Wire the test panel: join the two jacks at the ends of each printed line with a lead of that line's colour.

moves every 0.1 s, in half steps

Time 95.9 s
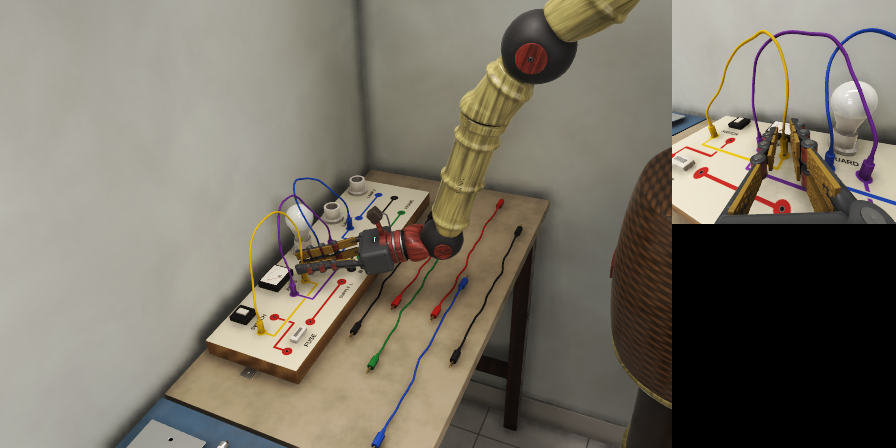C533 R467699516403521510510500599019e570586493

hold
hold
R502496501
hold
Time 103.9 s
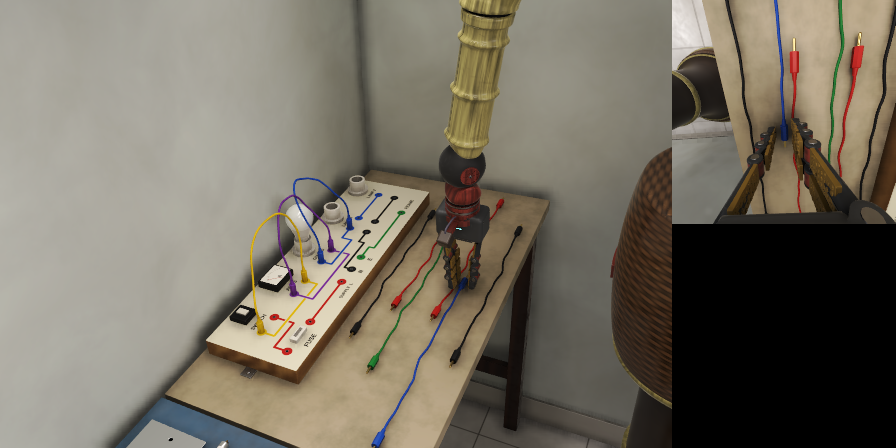C533 R547712513505599509413500549025e566541496

hold
hold
hold
R502498501500500500475
hold
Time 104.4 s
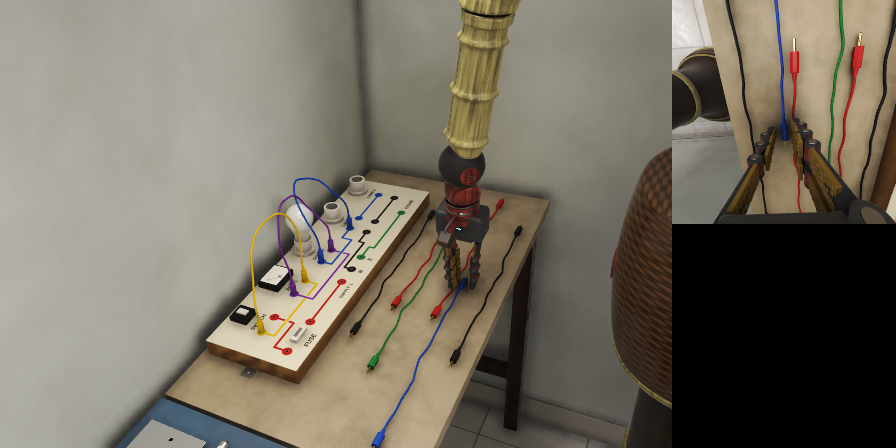C533 R546712513505599509413500549025e566541496

hold
hold
hold
hold
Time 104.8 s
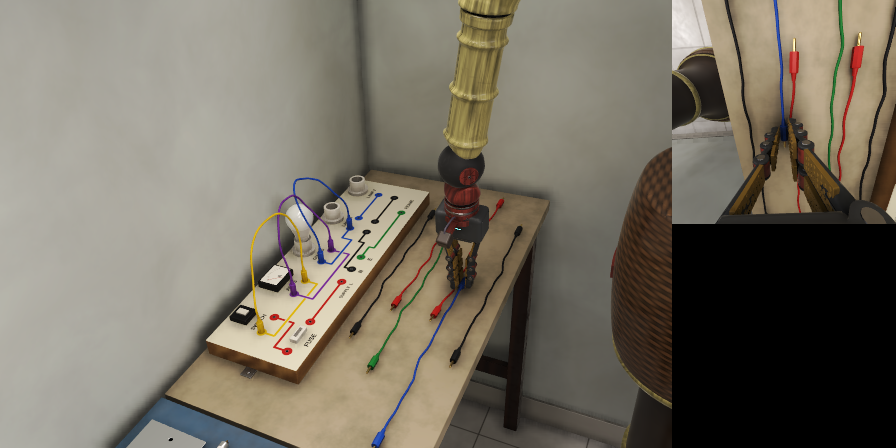C533 R546712513505599509413500549013e566542496

hold
hold
hold
hold
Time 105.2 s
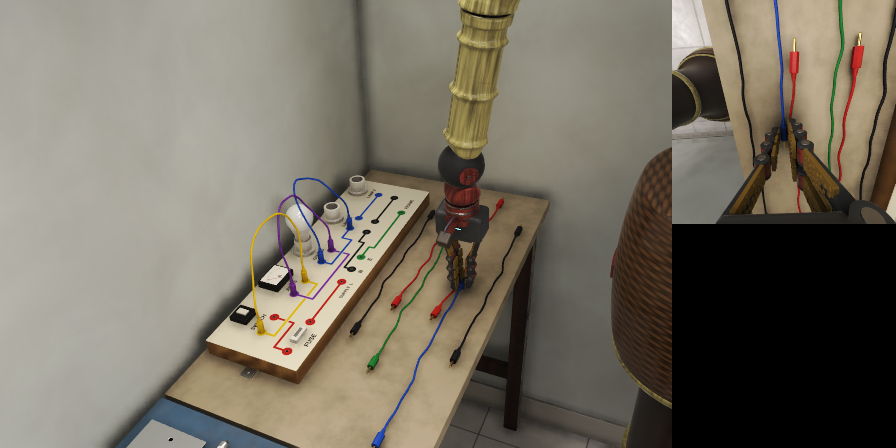C533 R546712513505599509413500549012e566542496

R503476502
R505454503497502501500
R511450513495508504500
R520464521491512504500
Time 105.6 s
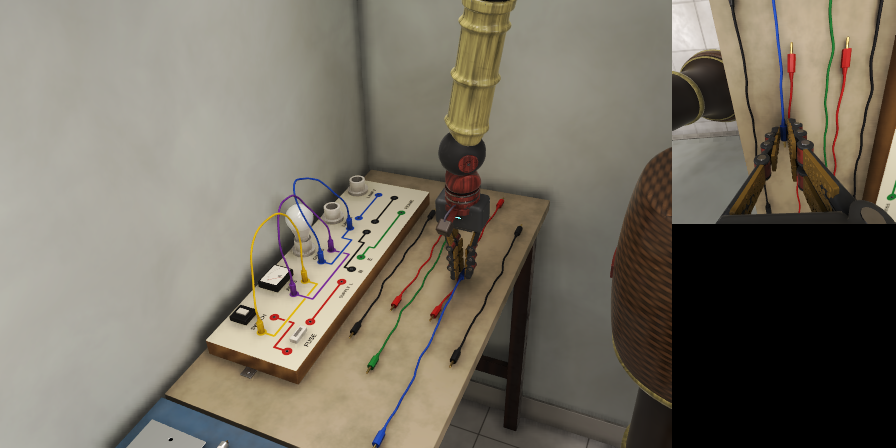C533 R547706514504600508414499550012e568535497

R522474526490516506500
R520476530490516506500
R521476528491516504500
R522474529492516507500
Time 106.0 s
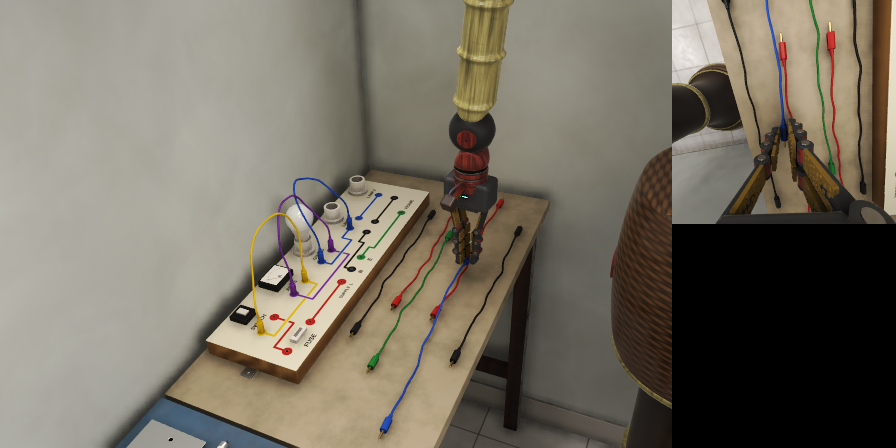C533 R550701520501600500420500560012e568529508

R524476530490520508500
R526478534489522510500
R528482535488522512500
R528482535488522512500
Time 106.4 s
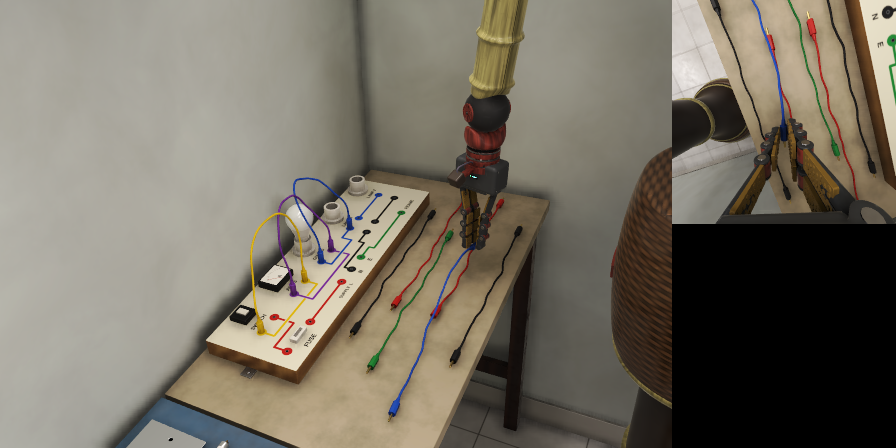C533 R555697527494600493429500571012e580527514

R536482546486530515500
R546478564482542522500
R553478575482550531500
R554478578483552534500e607516544
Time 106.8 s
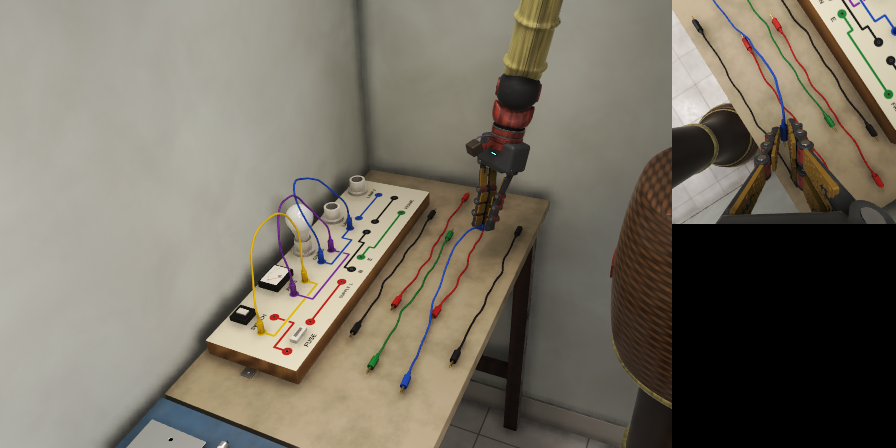C533 R563693539476596486451501587012e600528521

R544482572487550534500
R530484568489548535500
R509488563491548539500
R497492561495548541500
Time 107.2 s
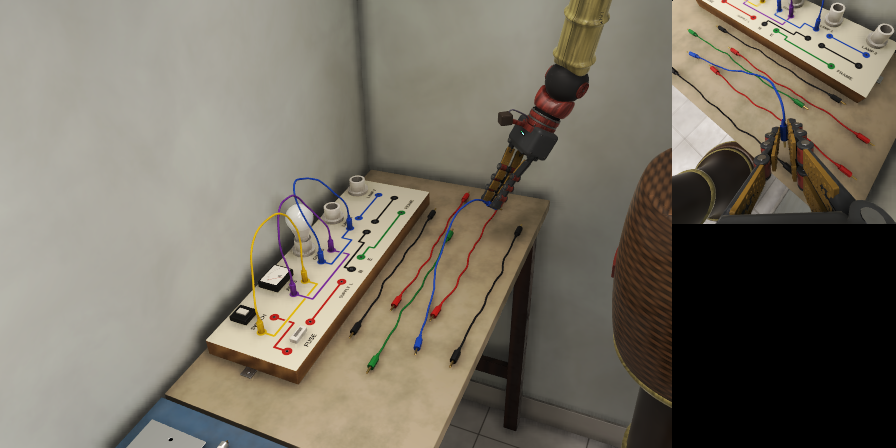C533 R569690554448585490483501599012e618533527

R481496556500546544500
R466500554503544546500
R444504548507542548500
R424508546508540549500
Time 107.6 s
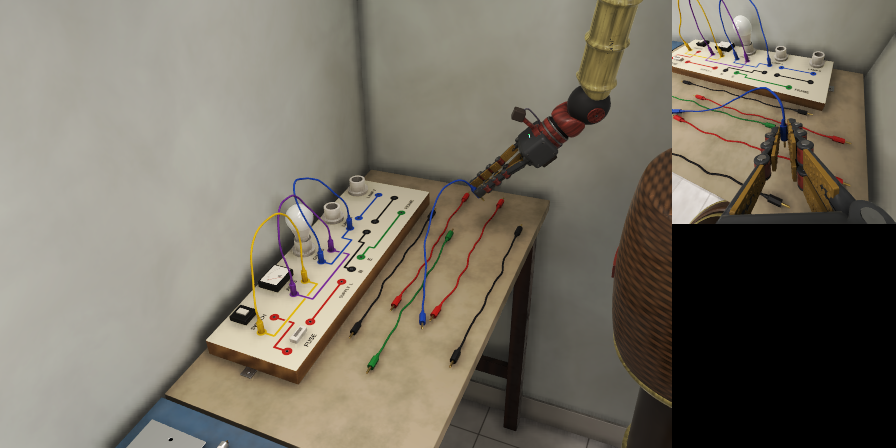C533 R562691566424564510514501599012e623546528

R407512545513540549500
R398514544516538549500
R393514544516534544500
R392512546516530540500
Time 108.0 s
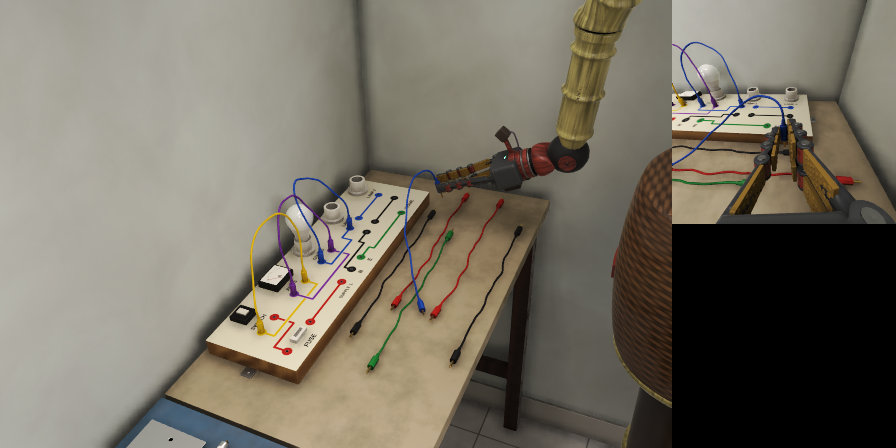C533 R542694576414535536539501592012e613568528

R391512548514524531500
R392510550512516523500
R397508549509510517500
R408508543507506511500
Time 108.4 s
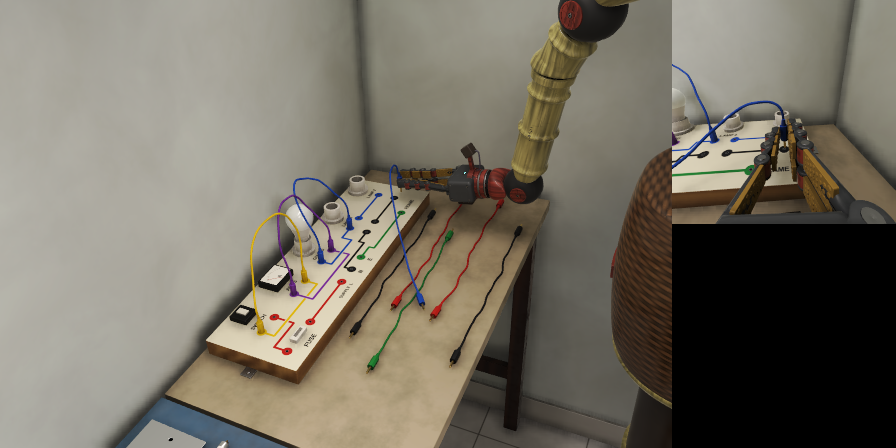C533 R521697588414516549550501587012e599586526

R429510530505504507500
R450510517
R472508504499500502500
hold
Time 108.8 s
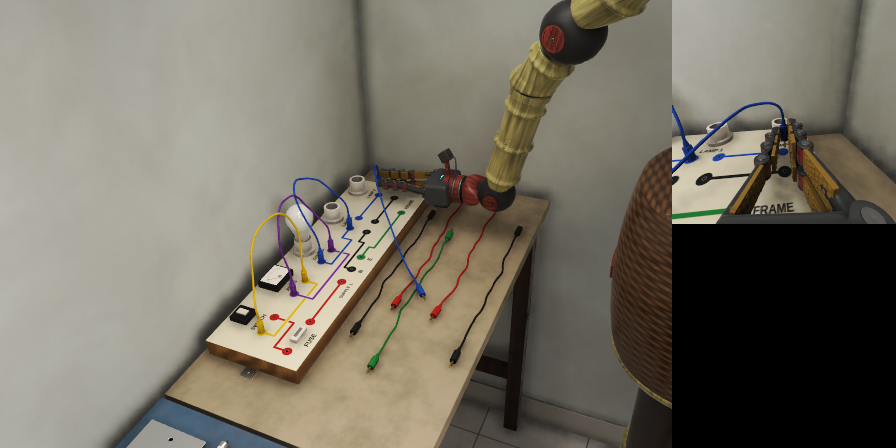C533 R511699594415511552552501585012e594594526

R495500493
hold
hold
hold
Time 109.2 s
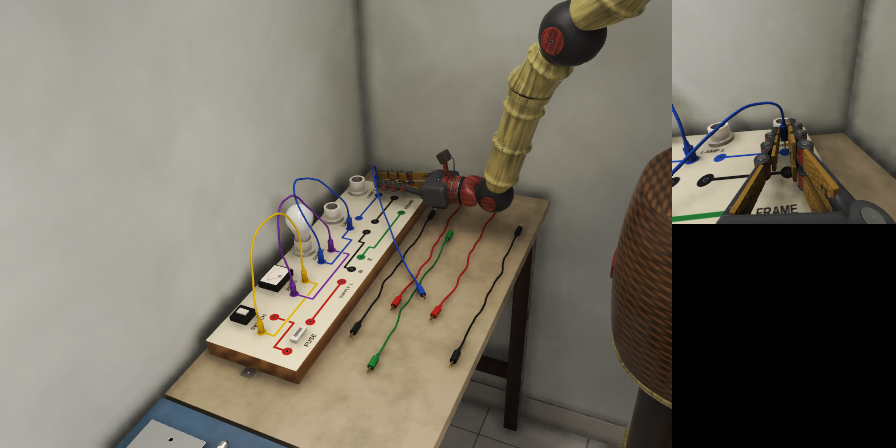C533 R510699593415512551552501585012e593594526

hold
R499496495
R499494495
hold
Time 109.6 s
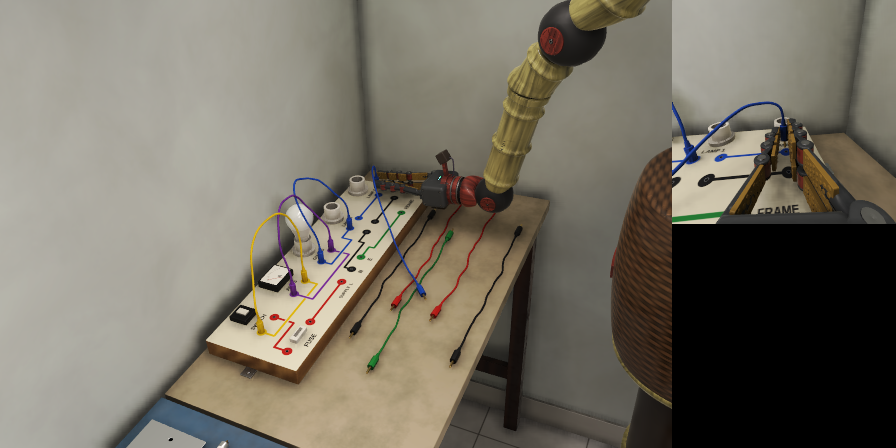C533 R510699593415512551552501586012e593594526

hold
hold
R504500498501500503500
R508502498502500504500
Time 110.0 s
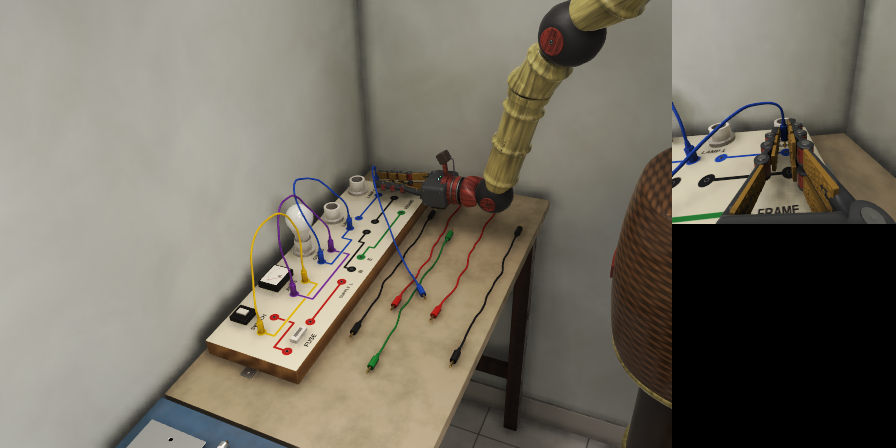C533 R510700593415511551552502586012e593594526

R508506498
R504506498
R499506497
R499506497
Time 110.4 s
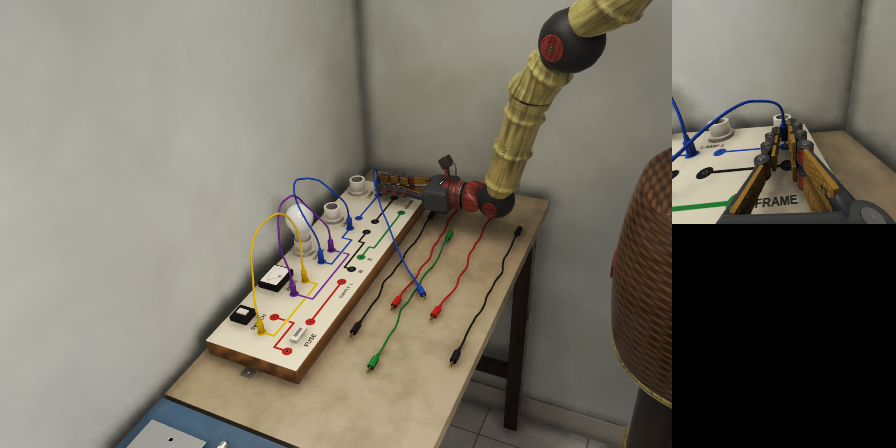C533 R511702593415510551552501586012e593597526

hold
R499500497
R502498497e504510489
R503498495e506510490
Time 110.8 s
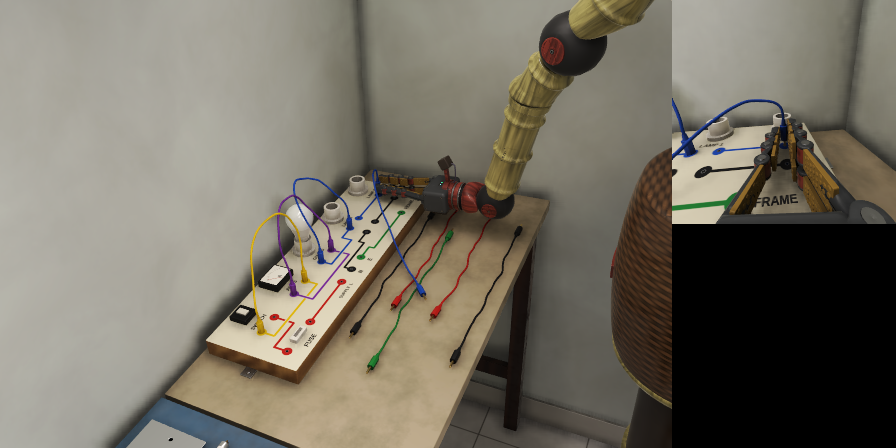C533 R511703593415510551552501586012e594598526

R502502497
R502504497
R499504497
hold
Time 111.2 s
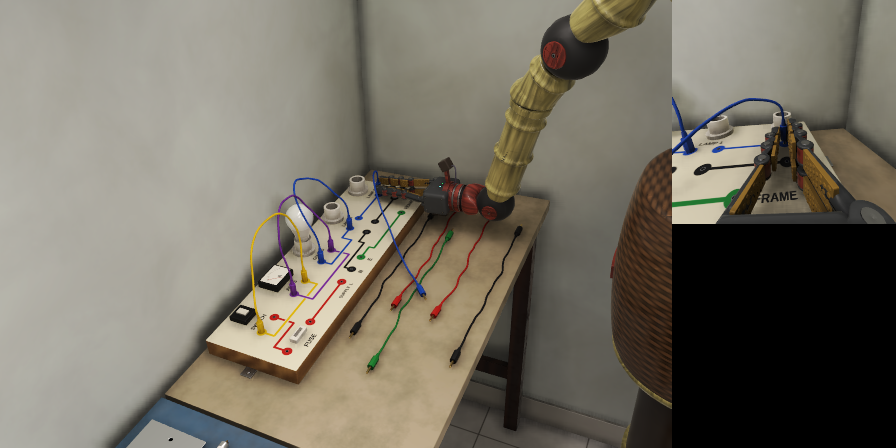C533 R511704593415510551552501586012e594600525

hold
hold
hold
R499496497500500500510
R499496497500500500507
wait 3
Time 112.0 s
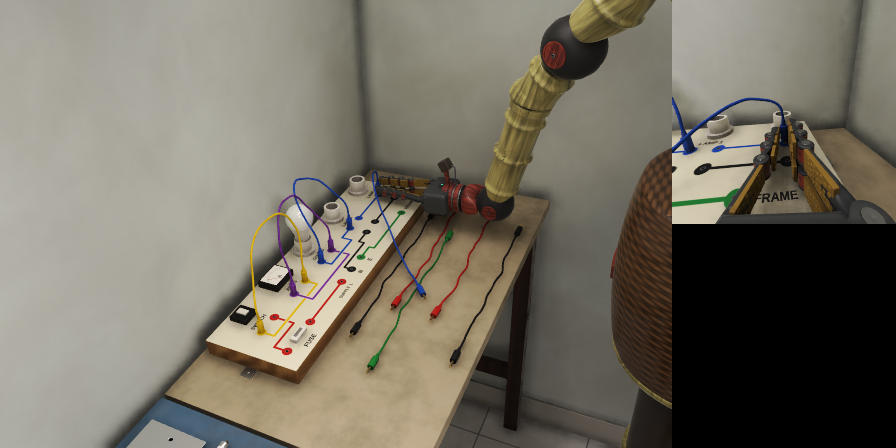C533 R511704593415510552552501585015e594600525

hold
hold
R499486502497500494500
R495474504494500490500
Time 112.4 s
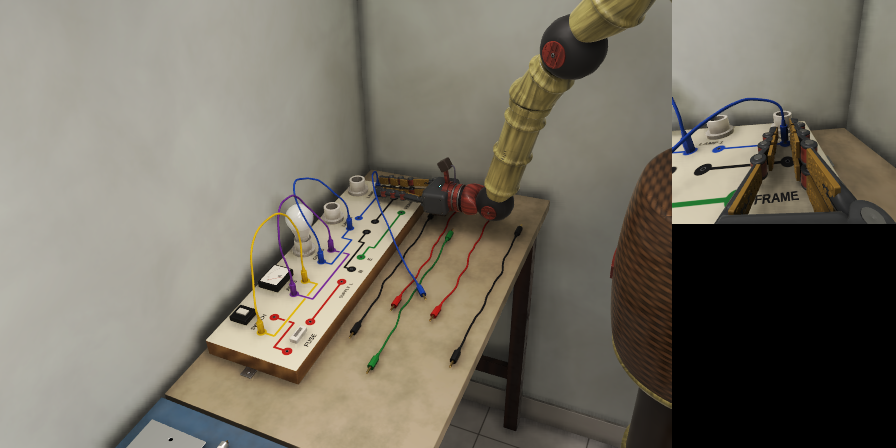C533 R511704593415511551552501585019e594598525

R492464507494500487500
R491470504494500487500
R494478503496500491500
hold
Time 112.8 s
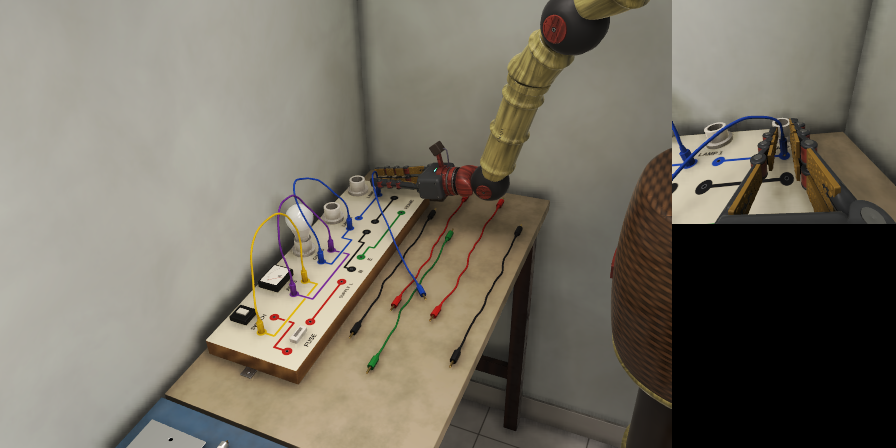C533 R509698595416520551552500585019e593588525

hold
R501496498500500500488
hold
hold
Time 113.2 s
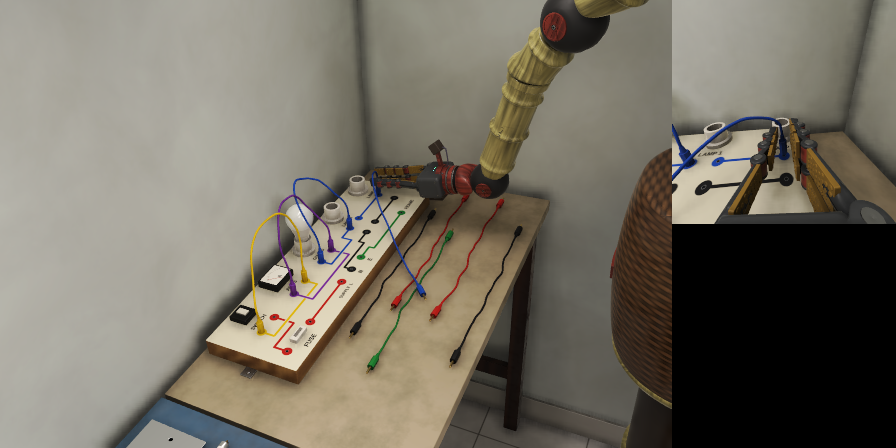C533 R509698595416521551552500585019e593588525

hold
hold
hold
hold
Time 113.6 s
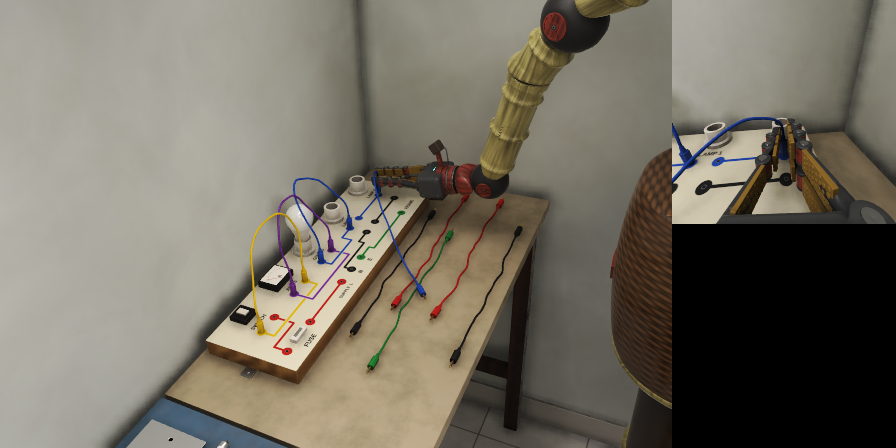C533 R509698595417521551552500585009e593588525

R500496496
R500498496
R501506494
R501516494
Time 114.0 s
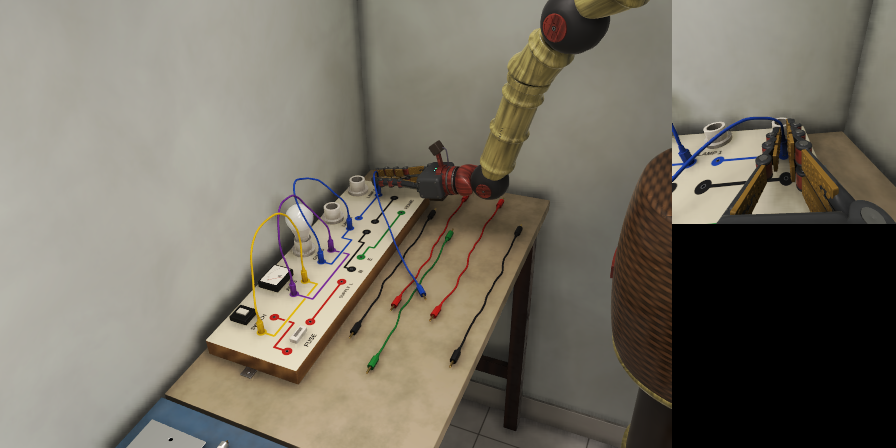C533 R509699595416520551552500585009e593588525

R504526493
R506532490
R507536488
R510540487
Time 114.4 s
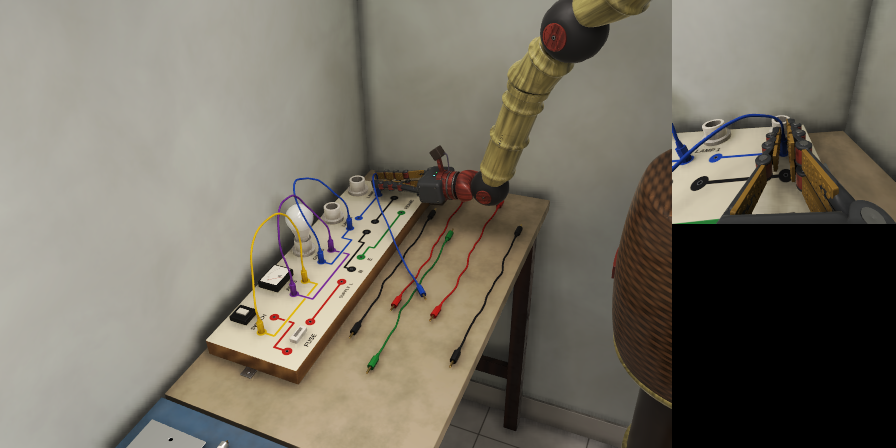C533 R509700595416517551552499585009e593592526

R510540487
R510540487
hold
hold
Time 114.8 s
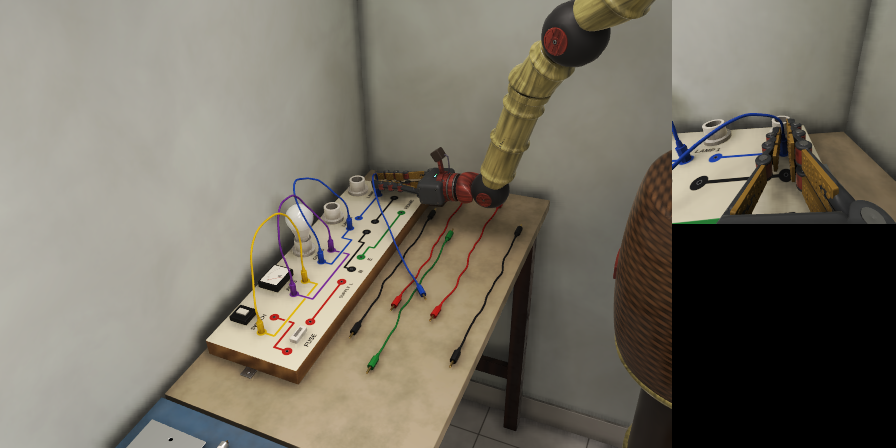C533 R509701595416516551552499585009e593594526

R505518491
R503502495493500492511
R502498497
R503496495
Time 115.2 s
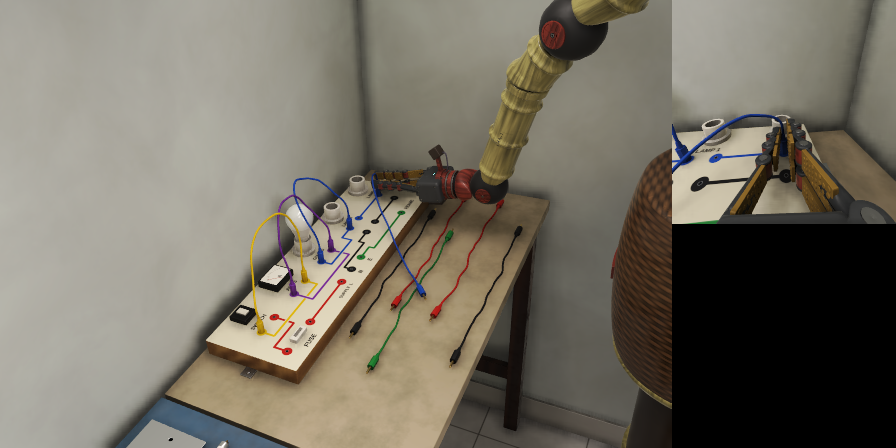C533 R508700595416520551552500585009e593591526

hold
R503498495
hold
hold
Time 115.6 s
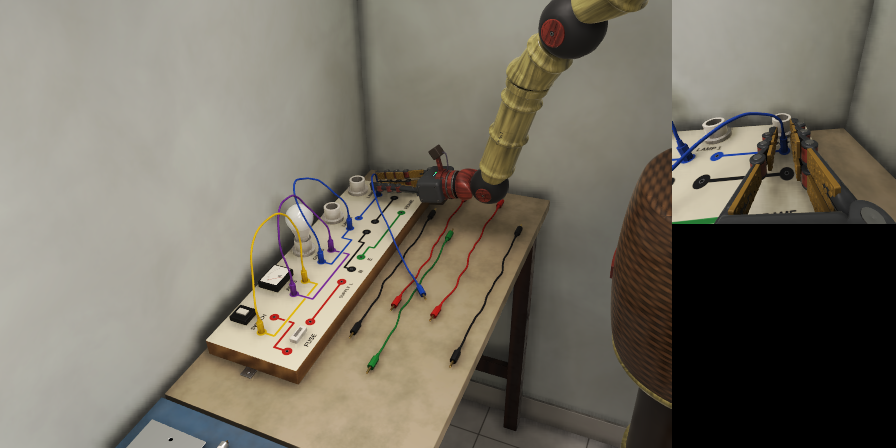C533 R509701594416521551552500585020e593590525

hold
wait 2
R503494499
hold
hold
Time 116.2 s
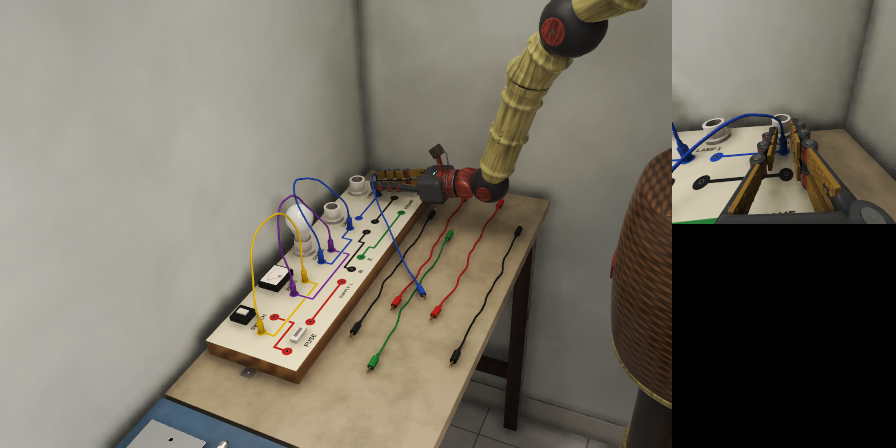C533 R509700595416521551552500585020e593590525

hold
R521492484501498498505
R540486470506496494500
R558476453520486477500
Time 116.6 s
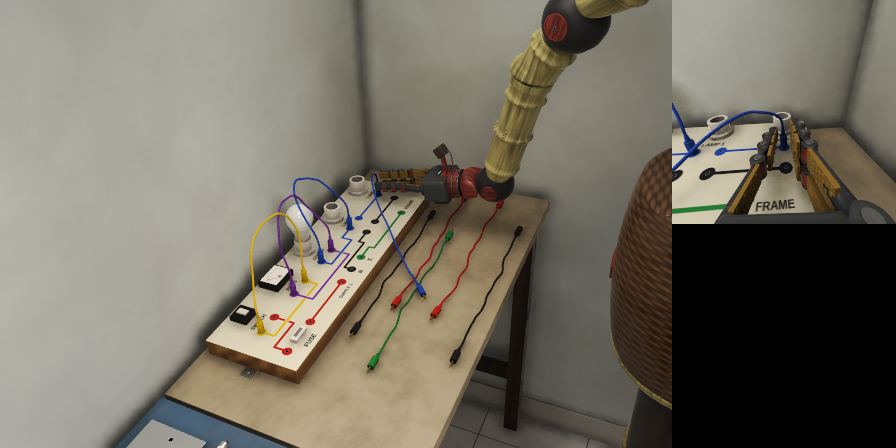C533 R513700592416522550551498586020e595587525

R560470445535472460500
R556466444544462449500
R549470448547458447500
R540472451550454450500e537432480
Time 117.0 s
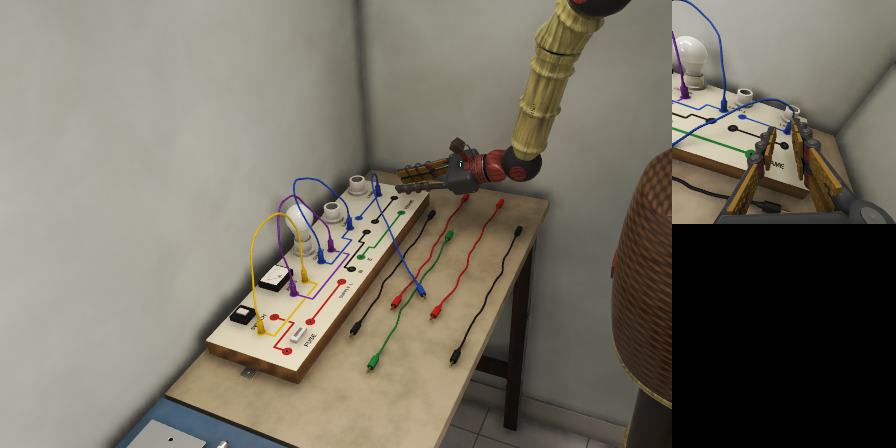C533 R524694582415536539525461589025e603571523

R534474453552450451500
R532472456552448454500
R532474456551446456500
R529474454549442459500
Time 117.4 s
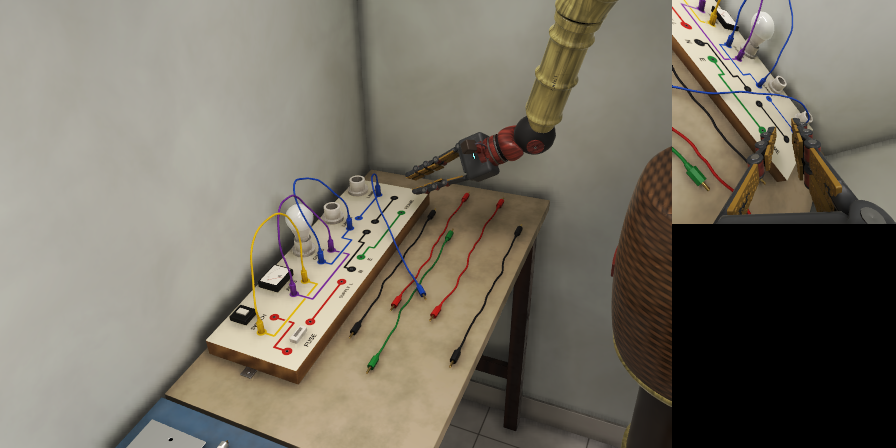C533 R531689573418551525479431569025e609558519

R526476455550438462500
R522480455551434465500
R517482455551432467500
R513484454550430469500
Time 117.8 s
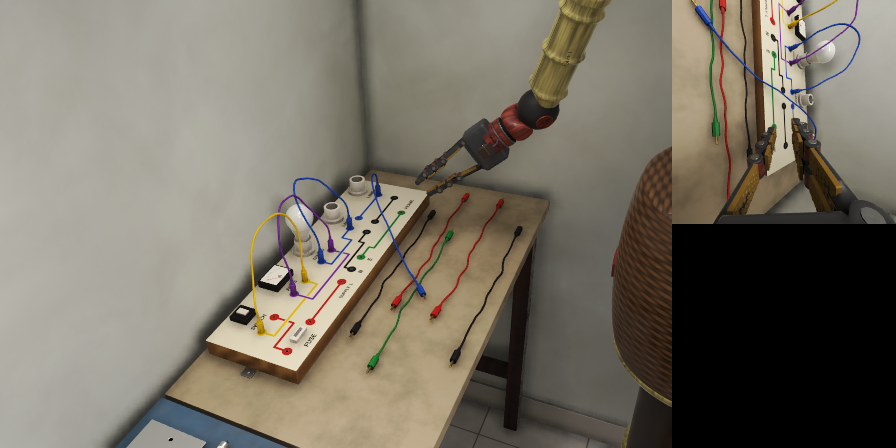C533 R535686564424564510440424524025e612549514

R511486453550426474500
R507488453549424475500
R503490451547422479500
R498490452546420481500
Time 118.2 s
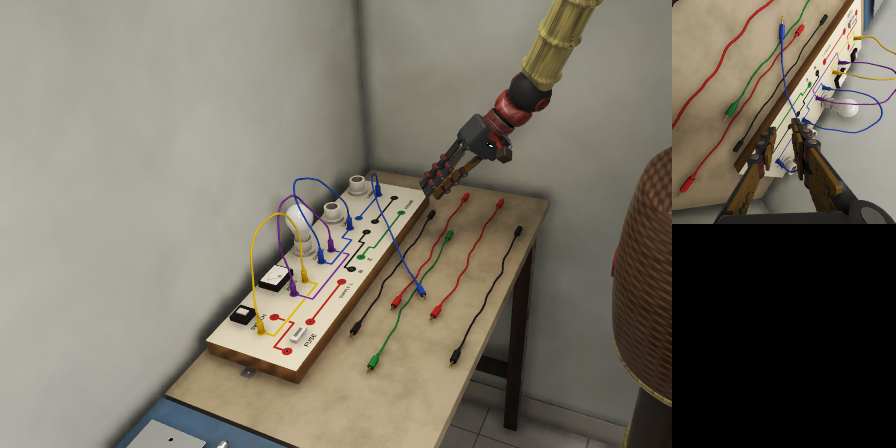C533 R537684555433574497431437464025e612543510

R498492452543418481500
R493494452541416485500
R492496451540414486500
R488500449539412488500
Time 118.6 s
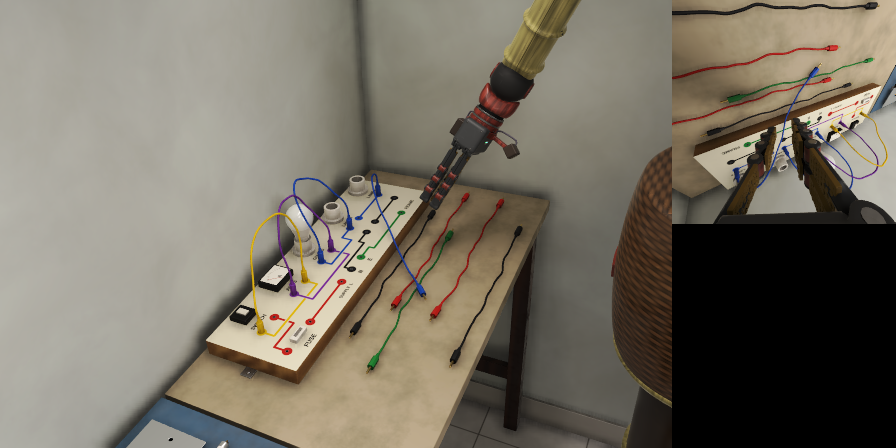C533 R536683546447583485462461416025e608539507

R485498450538412490500
R484500449535410492500
R482502448532410493500
R482504448530408492500
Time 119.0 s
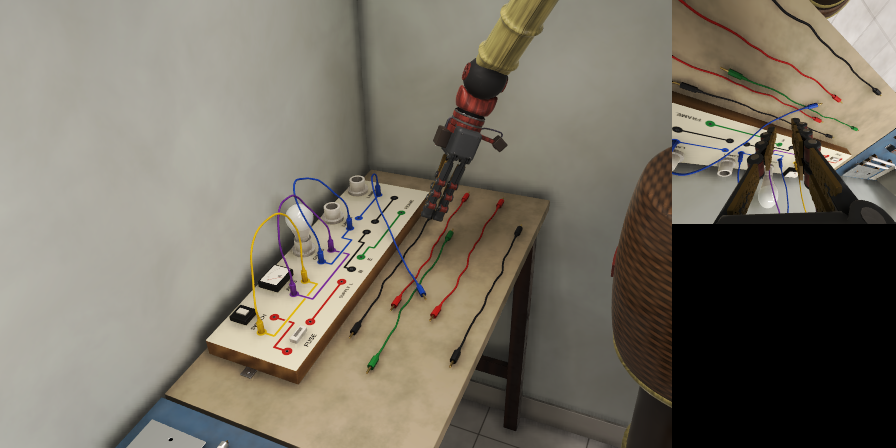C533 R533684536463591479520486403025e602538504

R482506448529408494500
R481508449526408495500
R482512448525408494500
R482516448524406495500
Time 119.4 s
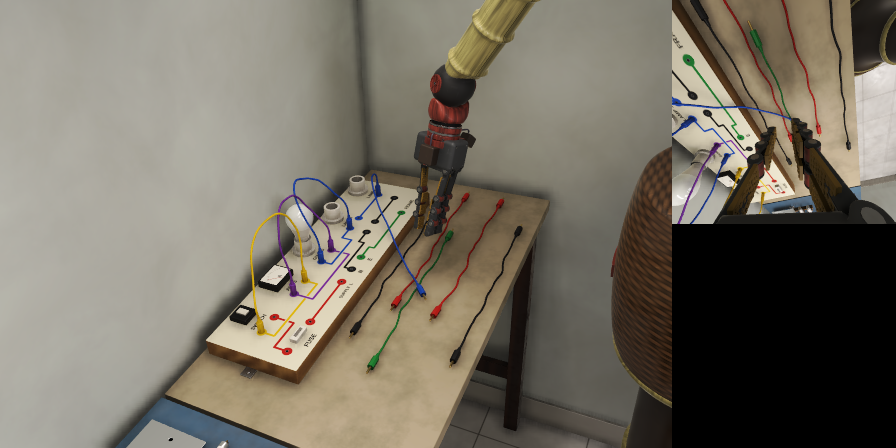C533 R529687525482596479575500434025e594538498

R482520448522406494500
R483530446519406495500
R484542449517410494500
R488560461512424495500
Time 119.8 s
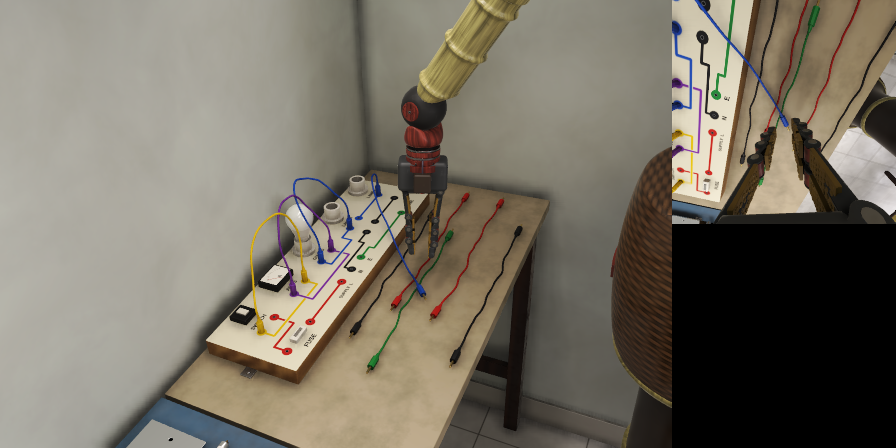C533 R525693515498599486600502495025e585543492

R494572475508444498500
R499566490504468500500
R501546498502484501500
R502520501
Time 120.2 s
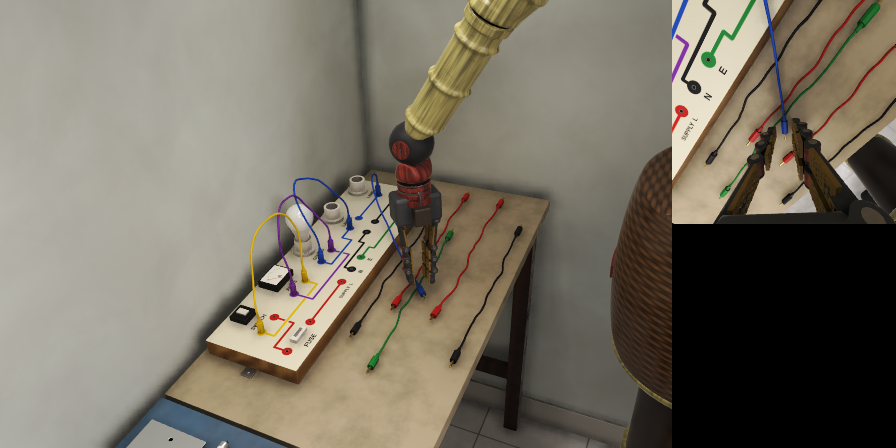C533 R524707512503599490597500523025e578552491

hold
hold
hold
hold
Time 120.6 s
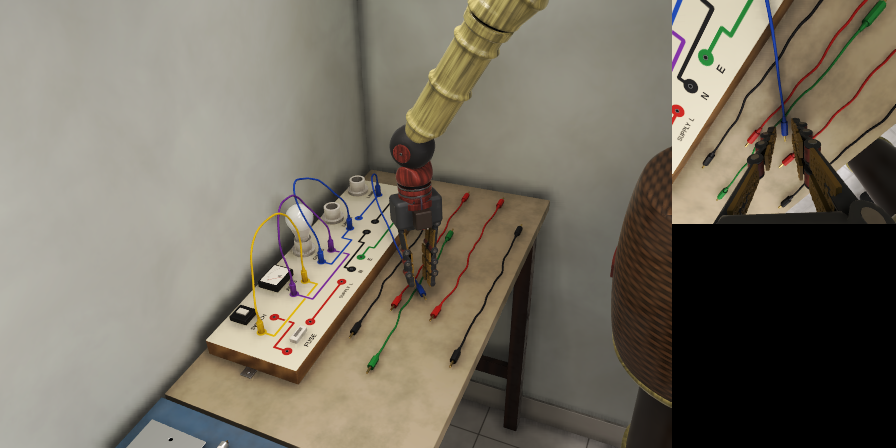C533 R524707511502599490597500524025e578553491

hold
hold
R504498505
hold
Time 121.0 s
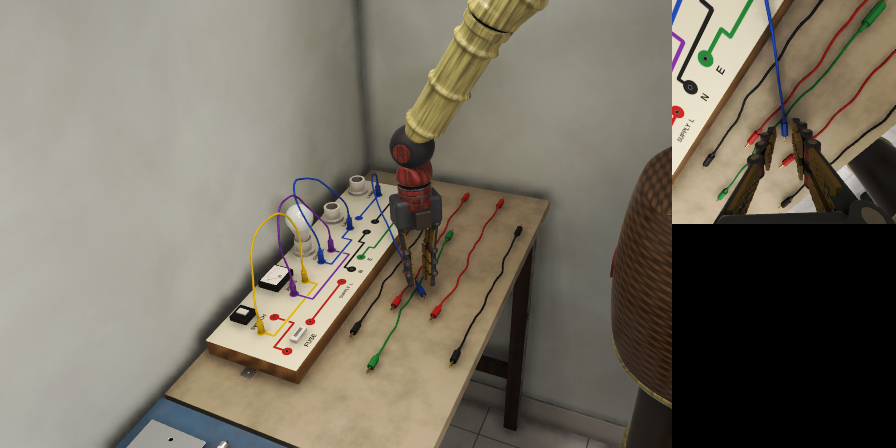C533 R524708512502599490597500524025e577553492

hold
hold
hold
R503502499502500501500
R502506497506498501500
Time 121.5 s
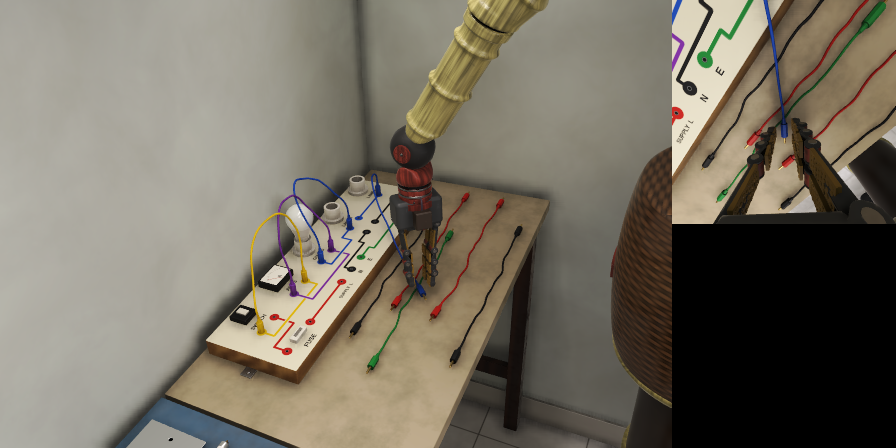C533 R524708512502600490597500524025e577553492

R503508495506498501500
R502508497
R503508499502500501500
R502510501
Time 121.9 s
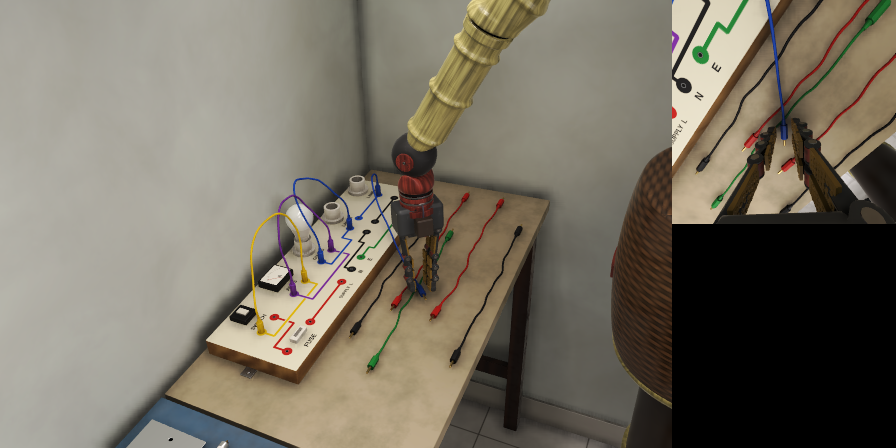C533 R524711511502600493597500524025e577554491

R502508501502500501500
R503508499
R503508499
R503510499
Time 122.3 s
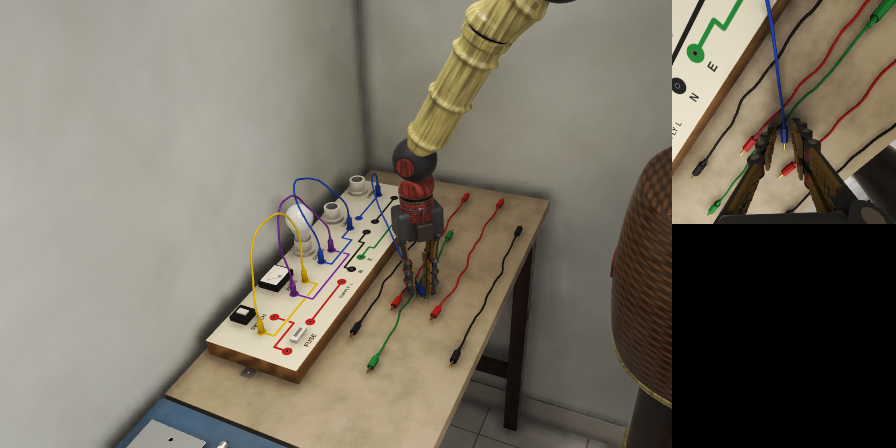C533 R524713511502600494597500524025e576556491

R502510501
R504496500
hold
hold
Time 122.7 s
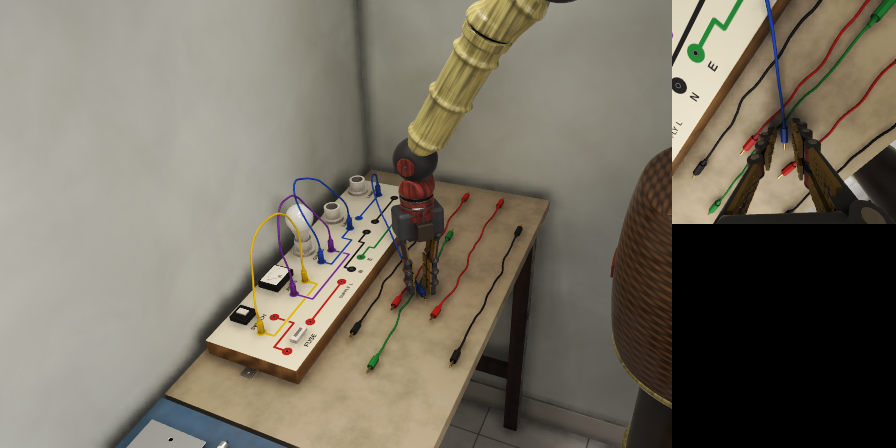C533 R524713511501600494597500524025e576556491

R502498501
hold
hold
R502498501500500500475
hold
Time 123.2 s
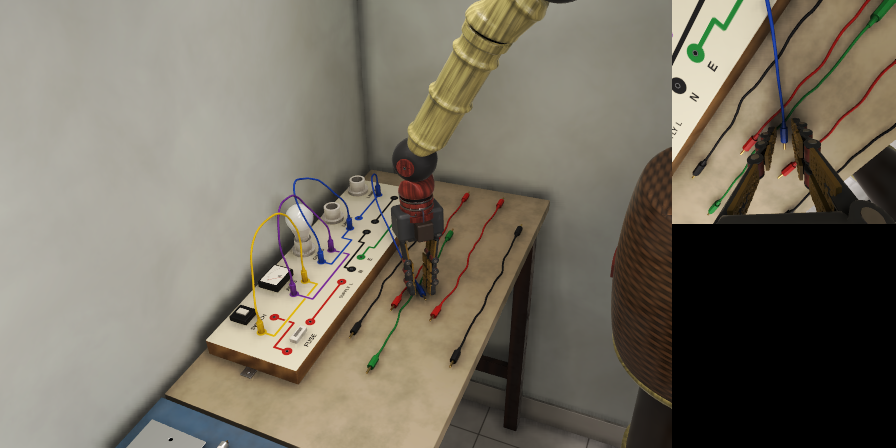C533 R524713511502600494597500524025e576556491

hold
hold
hold
hold
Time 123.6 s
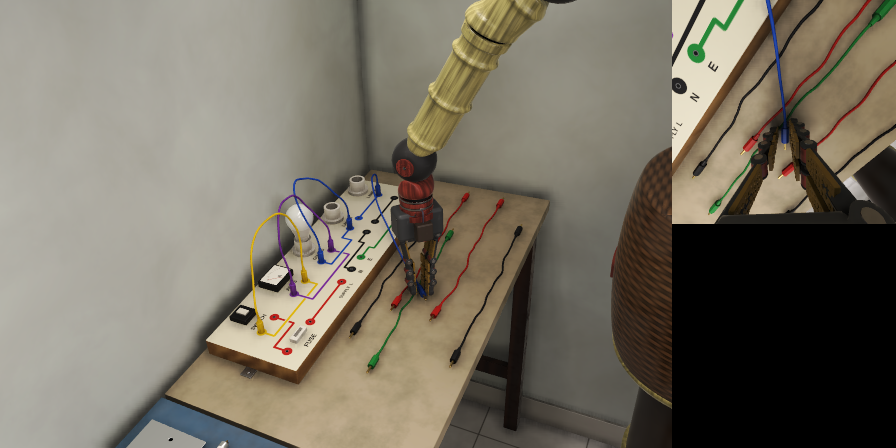C533 R524713511502600494597500524015e576556491

hold
hold
hold
hold
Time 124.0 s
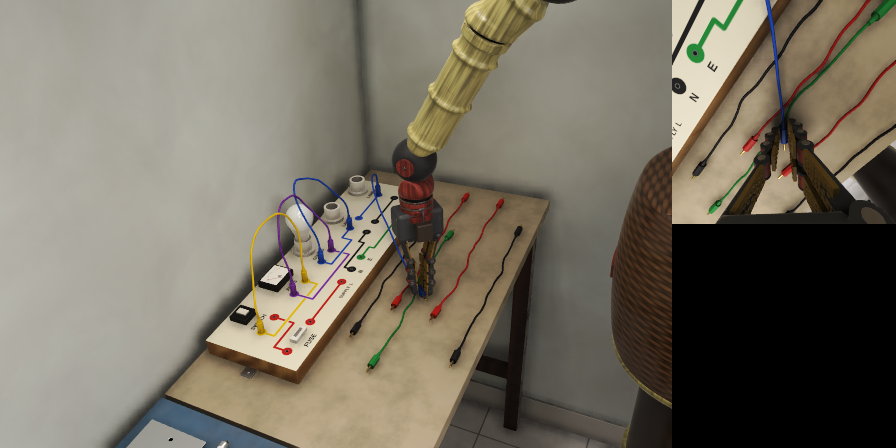C533 R524713511502600494597500524012e576556491

hold
hold
R503474502502500501500
R502448504504500500500
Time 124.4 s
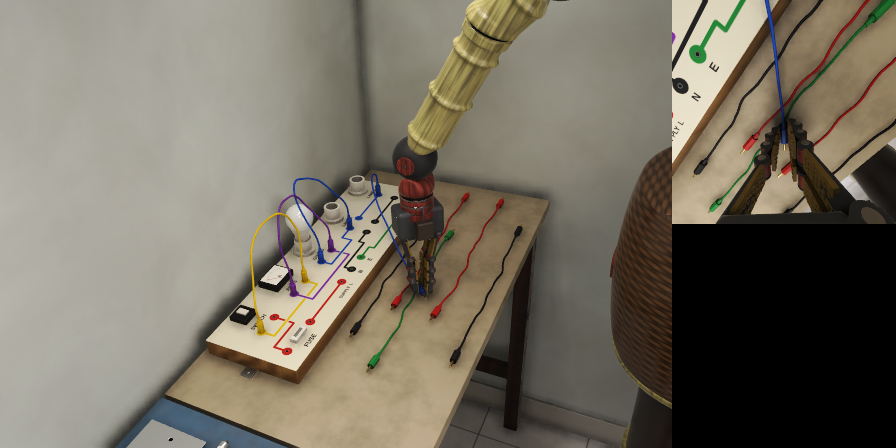C533 R524710512501600495597500524012e576555490

R499420522520502505500
R498414538537504508500
R494424550548506509500
R492444553552506510500
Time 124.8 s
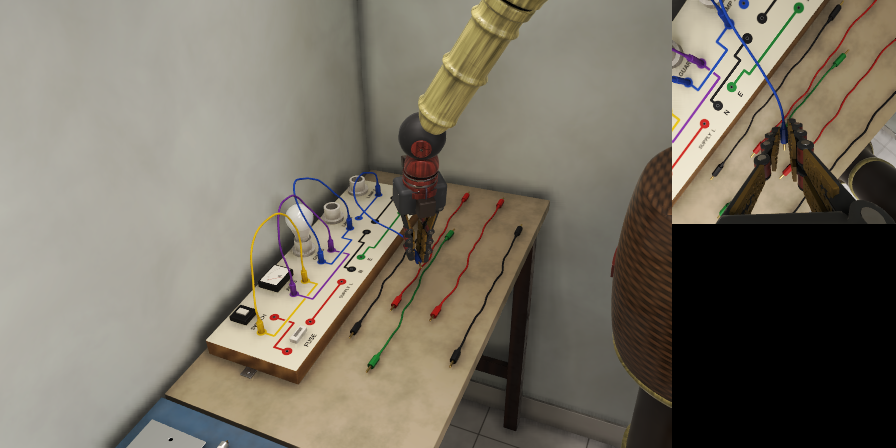C533 R523695519496598519598500522012e583543483

R490462552554504511500
R491472548551498511500e529532459
R493478544551494511500e506526469
R495486541549490512500e489524482
